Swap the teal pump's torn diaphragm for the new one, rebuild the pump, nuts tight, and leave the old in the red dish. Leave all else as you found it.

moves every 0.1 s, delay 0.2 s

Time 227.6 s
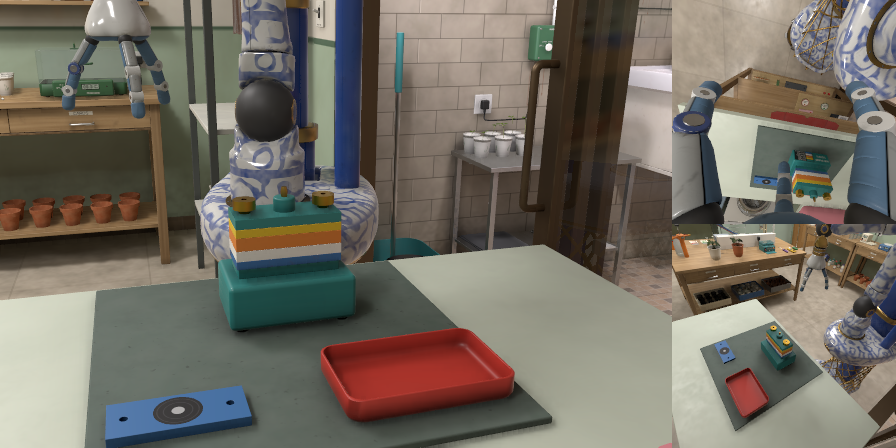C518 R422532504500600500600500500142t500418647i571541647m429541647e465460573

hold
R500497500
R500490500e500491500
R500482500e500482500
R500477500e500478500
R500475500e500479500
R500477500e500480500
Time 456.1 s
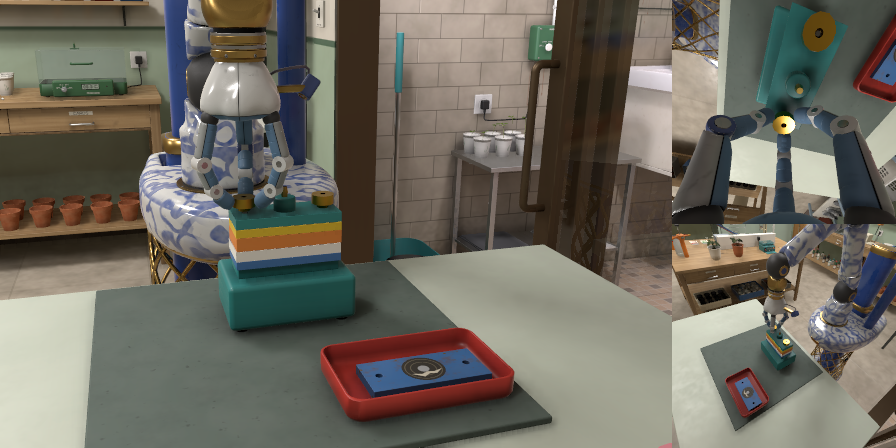C518 R475549439500600500518500402026t500479646i518510646m481511647e458448509

Rt500502499i497498499m505497498
R500500500500505500500t500505497i493495496m511494496
R500500500500525500500t500506496m510494496
R500500500501547500500t500507496i492495495m510494495
R500500500501557500500i491495495
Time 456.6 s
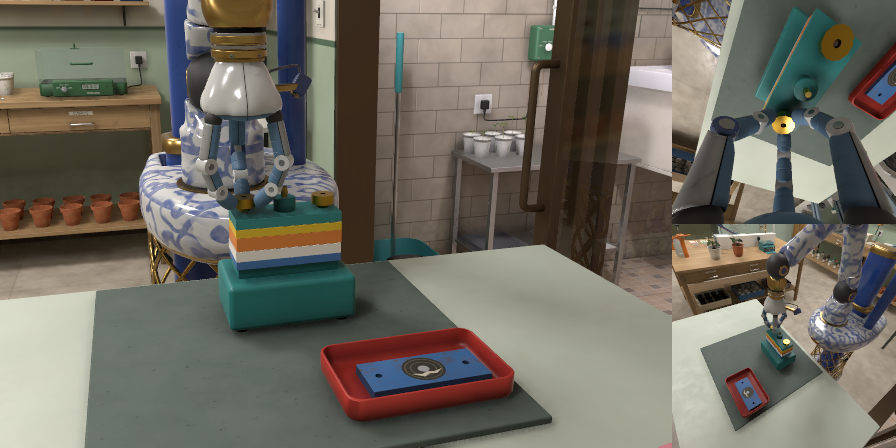C518 R475549439500600500526500403022t500481647i516509647m483510647e458448509

R500500500500558500500t500508497i489495495m510492495
R500499501500558500500t500509496i488494494m511491494
R500499501500558500500t500510496
R500499501500559500500t500509496m511490494
R501499501500559500500
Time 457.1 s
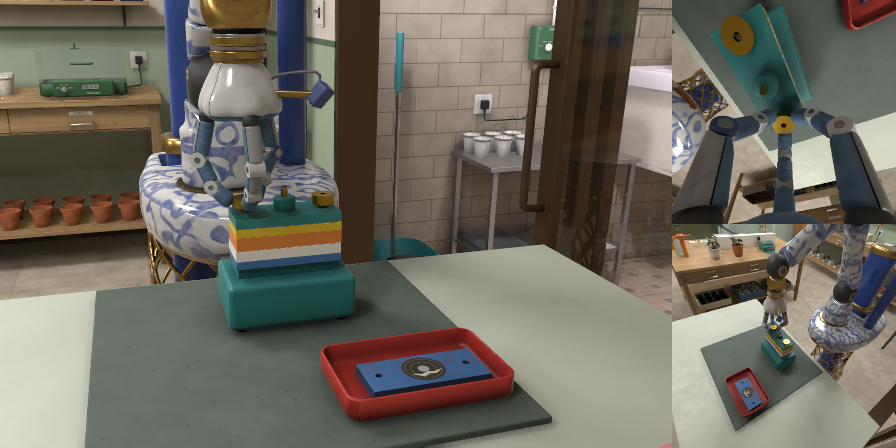C518 R474549439500600500432500426021t500482646i516509646m484511646e459448509

R501499500501558500500
R501499500501558500500
R501500501500558500500
R501500501500558500500
R501499500500558500500
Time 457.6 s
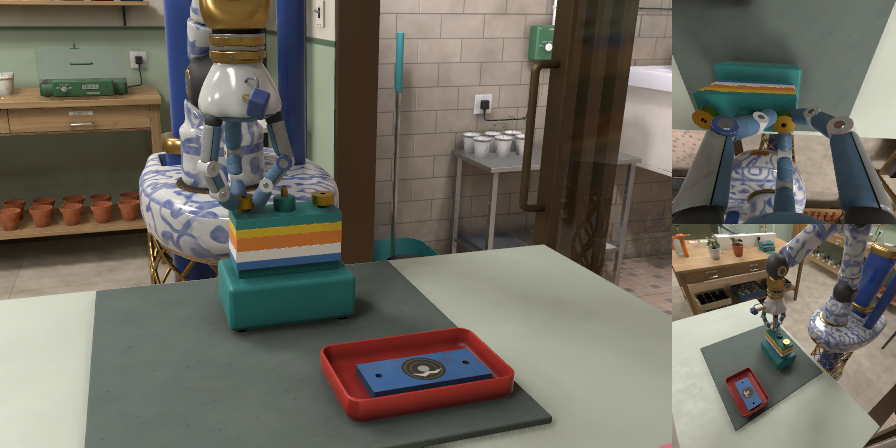C518 R474550439500600501404500528021t500482646i516509646m484510646e462448509

R501499500500555500500t500507497i490495495m507492496
R501499500500536500500t500502499i497498499m503497499
R501499500500511500500t500499500i501500500m499500500
R501500500500479500500t500499500i501501500m499501500
R501500500500453500500t500498500i501501500m498501500
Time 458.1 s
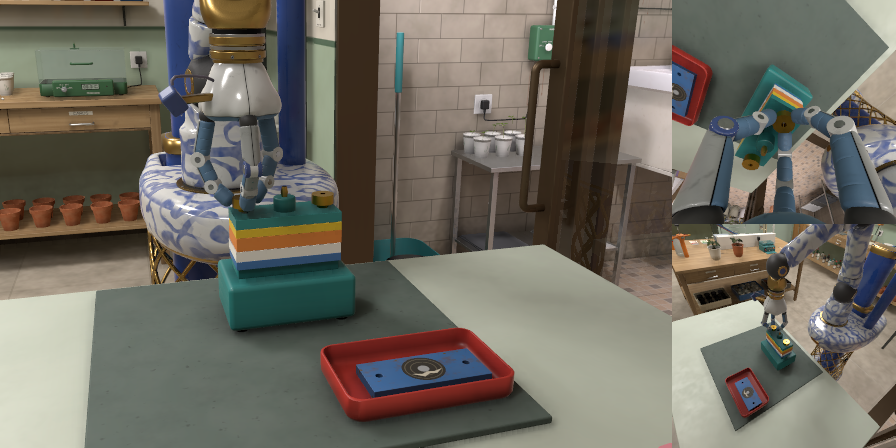C518 R474550439500600500469500595021t500481646i517508646m484510646e464448510

R500500500500443500500t500498500i501501500m498501500
R500500500500441500500t500498500m498501500
R500500500500441500500
R500500500499441500500
R500500500499441499500i500500499
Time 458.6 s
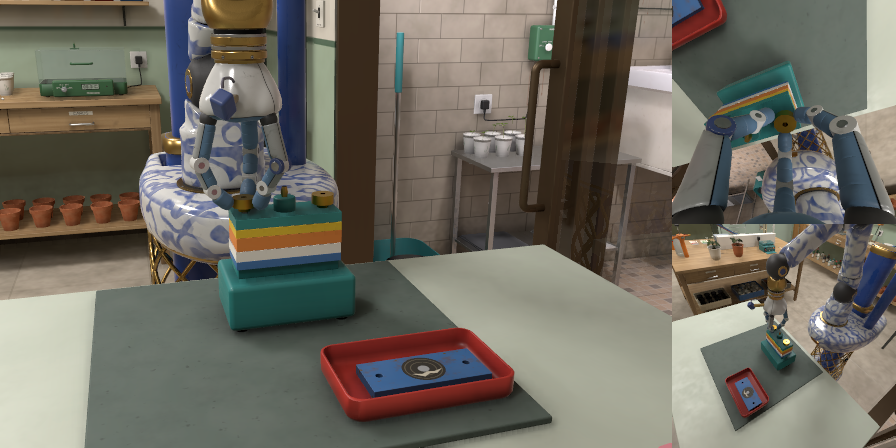C518 R475550439500600500411500545027t500478646i519511647m482512646e462448509

R499499500500441500500t500499500i501500500m498500500
R500499500500441500500i501501500
R500500500500441500500t500499500
R500500500500442500500t500499500i501501500
R500500500500441500500t500502500i498499500m502498500
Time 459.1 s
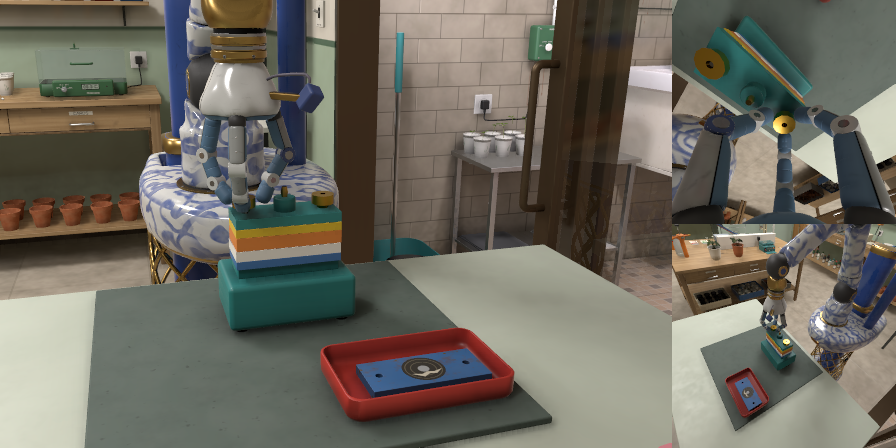C518 R474549439500600500415500448029t500477646i520511646m481512646e460448509

R500500500500441500500t500504500i496498500m504497500
R500500500500445499500
R500500500500464499500t500504500i496498500m504498500
R500500500500489500500t500501500i499500500m502500500
R500500500500521500500t500503498i495497497m507498497
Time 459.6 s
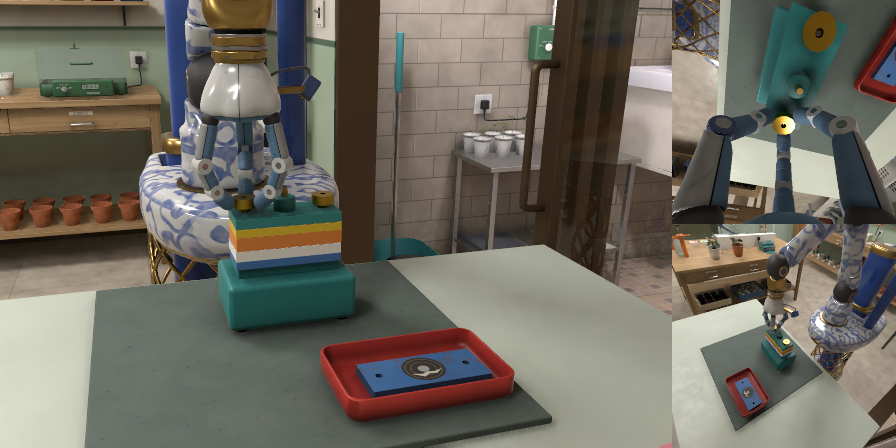C518 R474550439500600500518500402025t500480646i517510647m481510647e458448508

R500500500500547500500t500506497i491494496m511495495
R501500500500557500500t500507497i491494495m511493494
R501499500501559500500t500508497i489494495m511492494
R500499500501559500500t500509496i488494494m512492493
R500499500500559500500e500499501
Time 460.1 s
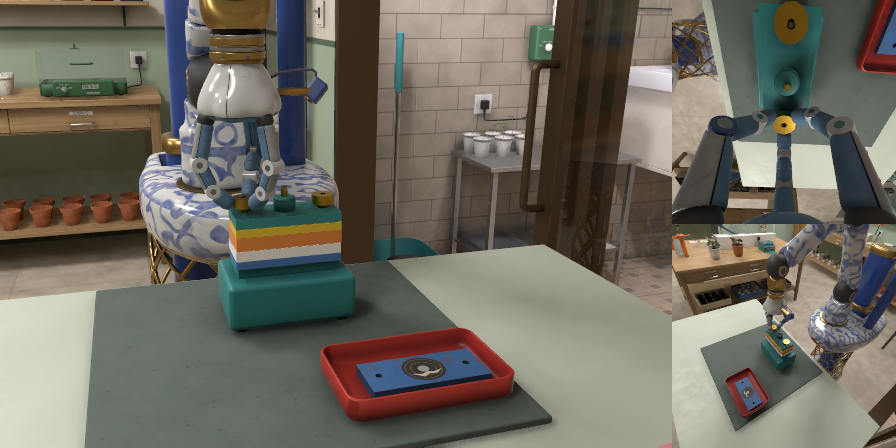C518 R474550439500600500473500404022t500481646i516509646m483510646e459448509

R501499500500559500500
R501499500500559500500m512492493
R501499500500559500500
R500499500501559500500
R500499500501559500500
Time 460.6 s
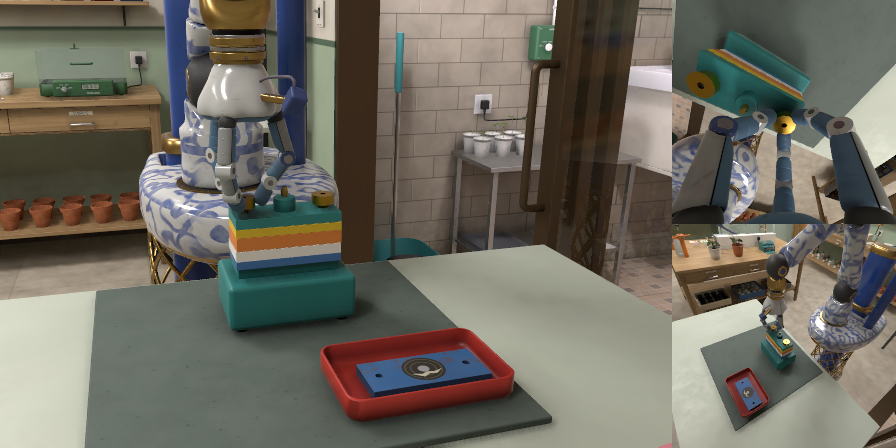C518 R474550439500600500402500483021t500482646i516509646m484509646e460448509

R501499500500559500500
R501499500500559500500
R501499500501555500500t500506497i490495495m508493495
R500499500501536500500t500502499i496498499m503498499
R500499500500511500500t500499500i500501500m499500500
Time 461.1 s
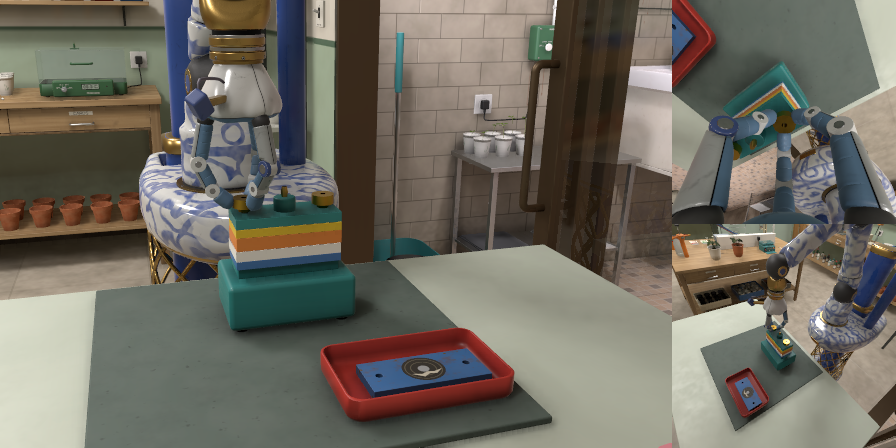C518 R474550439501600500442500581021t500482646i516509646m484509646e462448509

R501499500500479500500t500499500i501501500m499501500
R501500500500454500500t500498500i501501500m498501500
R500500500499443500500t500498500i501500499m498502500
R499500500499441500500i501499499
R500500501500441500500
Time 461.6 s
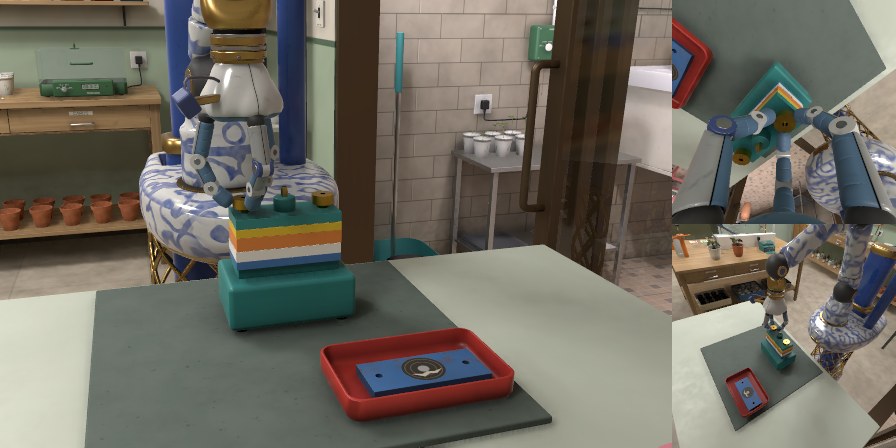C518 R475550439500600501439500579025t500480646i518512647m482510646e463448509

R500500500500441500500t500499500i502500500
R500500500499441500500i501500500m499500500
R500500500499441500500
R500499500500441500500t500499500i501501500
R500499500500441500500m499501500
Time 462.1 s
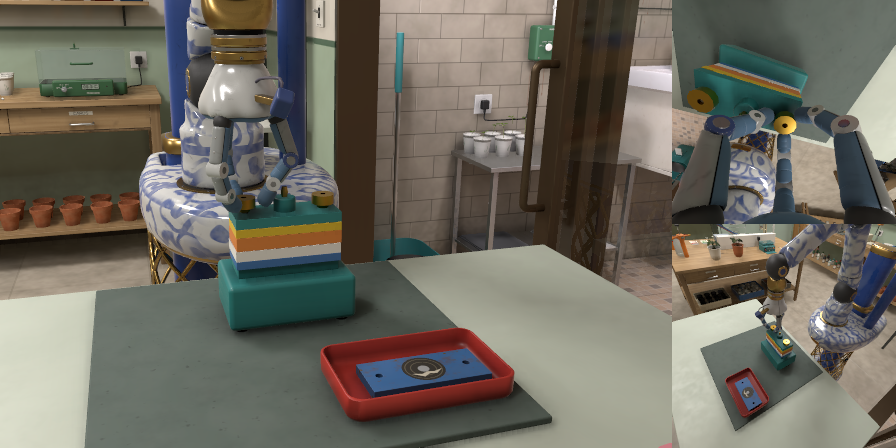C518 R475550439500600500402500480029t500478646i520511646m481511646e460448509

R499500500500441500500t500499500
R499500500500441500500t500501501i498499501m502499501
R500500500500441499500t500503501i497498501m504498501
R500500500500445499500i496498500m504498500
R500500500500466500500t500505500i495497500m505497500
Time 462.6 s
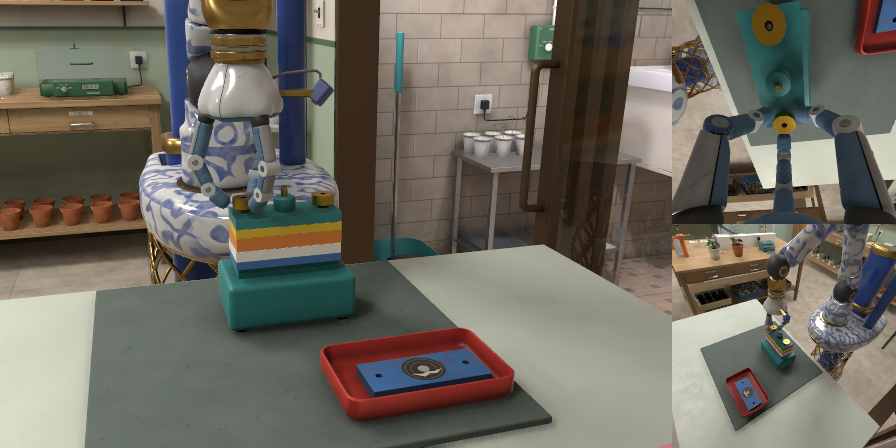C518 R474550439500600500476500403031t500477646i521512646m480512646e458448509

Rt500502499i497499498m503498498
Rt500505498i494497497m508496496
R500500500500500500500t500507496i491495495m512495494
Rm511495495
hold
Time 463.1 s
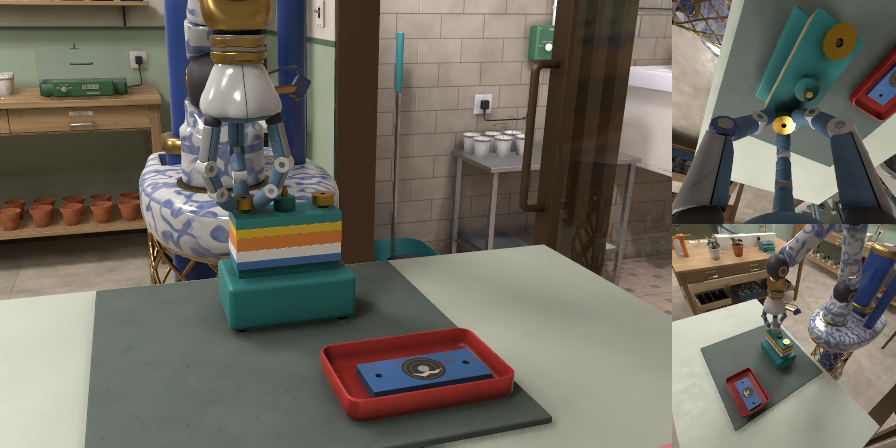C518 R474550439500600500528500404022t500481647i516509646m483509647e457448508

hold
hold
R501498500
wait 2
R501498500500525500500t500508497i490494495m514494494
R501498500500549500500t500510496i489493494m515494493
R501498500500557500500m514493493
R501499500500558500500i488495494m514492493
R501499500500559500500t500509496
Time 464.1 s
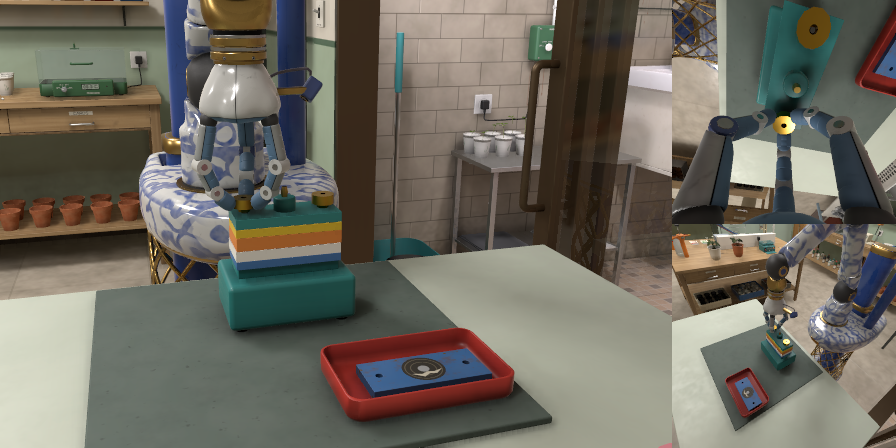C518 R474550439500600500492500400021t500481646i516508646m484510647e458448508

R500498500500559500500
R500498500500558500500m513490492
R500499500500559500500
R500499500500559500500
R500499500501558500500i487496494
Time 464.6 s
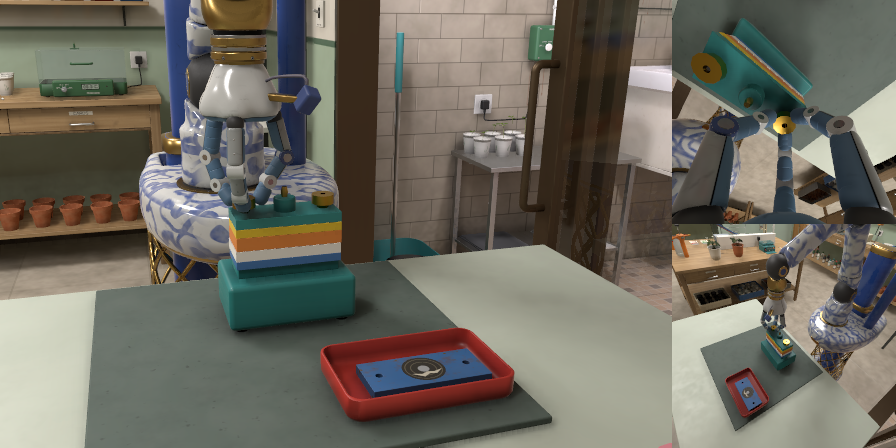C518 R475550439500600500407500463021t500482646i516508646m484511647e460448509

R500499500501558500500
R501499501500559500500
R501499501500559500500i486496494m512489493
R500498501500554500500t500506497i489497496m509492495
R500498501500535500500t500502499i496499499m503497499
